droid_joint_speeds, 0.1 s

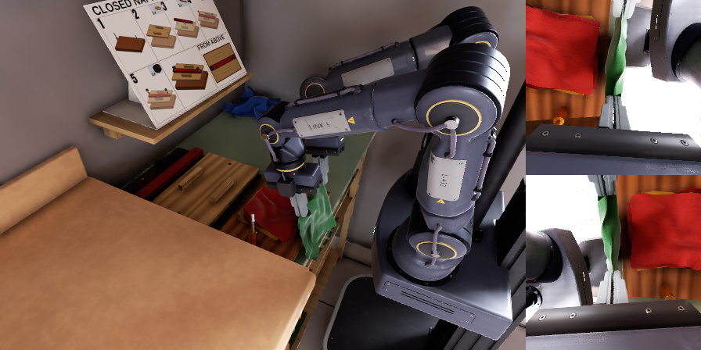R joints -77 51 -53 92 38 76 -71, 332 109 136, -24 17 -96, 97 -2 -25, 2. L joints 4 10 5 110 -16 75 -80, 336 240 137, -25 -8 -97, -97 2 25, 2. Torso joints 437. Base. Camera 161 797 680, 35 -71 -61, -89 -45 1

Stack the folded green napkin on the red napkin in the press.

[0.28, 0.09, 0.06, -0.33, -0.03, 0.21, -0.01, 1.00, -0.04, 0.25, 0.01, -0.38, 0.00, 0.21, 0.02, 0.99, 0.000, 0.000, 0.000, 0.00]
